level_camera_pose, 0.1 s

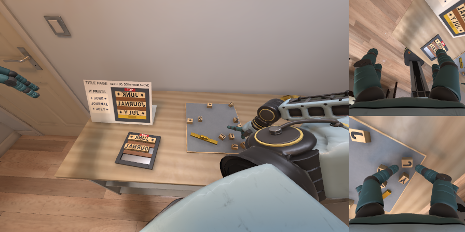R 329 539 287, -1 100 -1, 40 0 -91, 32, tips 19 -24 131, 19 24 131, -19 94 114, -19 -94 114. L -438 219 236, 0 100 0, 81 0 59, 112, tips 19 66 131, 19 -66 131, -19 -66 131, -19 66 131. Base. Head -36 50. Camera 601, 0 77 64, 100 0 0
R582635322499600499540500409032t500500500i500500500m500500500r500500500 L390555309500600500581500559112t500500500i500500500m500500500r500500500 B500500500 E500500

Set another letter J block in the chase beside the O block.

R582637322499600499540500408032
